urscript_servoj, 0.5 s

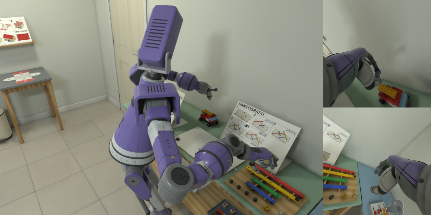R joints 13 75 -14 130 -163 52 -122, 457 -316 291, 40 -9 -91, 92 4 40, 42, tips 15 18 124, 24 75 125, 6 76 125, -10 40 66. L joints 52 70 -60 102 12 -83 120, 475 499 219, 34 23 -91, -25 -91 -32, 4, tips 18 -33 107, 19 -58 108, 6 -45 63, -10 -43 56. Torso joints 518. Base. Camera -37 -983 981, 9 87 -48, 99 -11 -1
servoj([0.2315, 1.3010, -0.2519, 2.2737, -2.8376, 0.9144, -2.1288]) # right
rq_move(143) # right
set_thumb([0.015, 0.018, 0.124]) # right
set_index([0.024, 0.075, 0.125]) # right
set_middle([0.006, 0.076, 0.125]) # right
set_ring([-0.010, 0.040, 0.066]) # right
servoj([0.9079, 1.2294, -1.0421, 1.7874, 0.2179, -1.4448, 2.0877]) # left
rq_move(245) # left
set_thumb([0.018, -0.033, 0.107]) # left
set_index([0.019, -0.058, 0.108]) # left
set_middle([0.006, -0.045, 0.063]) # left
set_ring([-0.010, -0.043, 0.056]) # left
set_torso([0.518])
set_base([0.000, 0.000, 0.0000])

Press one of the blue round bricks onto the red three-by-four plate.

rq_move(144) # right
servoj([0.8954, 1.1717, -1.0421, 1.6846, 0.2302, -1.3623, 2.0686]) # left
rq_move(255) # left
set_thumb([0.018, -0.037, 0.104]) # left
set_index([0.019, -0.051, 0.105]) # left
